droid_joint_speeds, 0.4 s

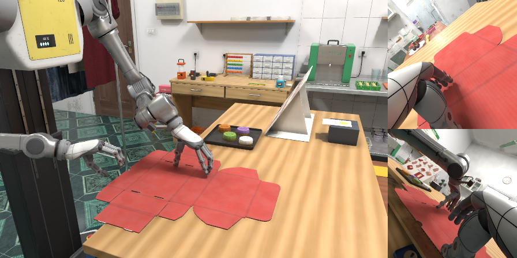R joints -29 19 -41 115 -21 -8 19, 355 -65 902, 48 32 -81, 68 45 58, 49, tips 13 18 134, 25 84 135, 6 84 135, -11 84 131. L joints 20 19 -52 96 -6 -72 62, 577 77 876, 2 0 -100, -100 -1 -2, 104, tips 9 10 133, 25 -113 135, 7 -113 135, -11 -113 131. Torso joints 914. Base. Camera 968 -759 1366, -38 85 -35, 91 41 -1

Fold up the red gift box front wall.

[0.16, -0.16, 0.05, -0.41, 0.06, 0.26, -0.08, 0.52, 0.000, 0.000, 0.000, 0.000, 0.000, 0.000, 0.000, 0.000, 0.000, 0.000, 0.000, 0.000, -0.02, -0.02, -0.01, -0.11, -0.03, 0.10, 0.02, 0.00, 0.000, 0.000, 0.000, 0.000, 0.000, 0.000, 0.000, 0.000, 0.000, 0.000, 0.000, 0.000, 0.000, 0.000, 0.000, 0.000]
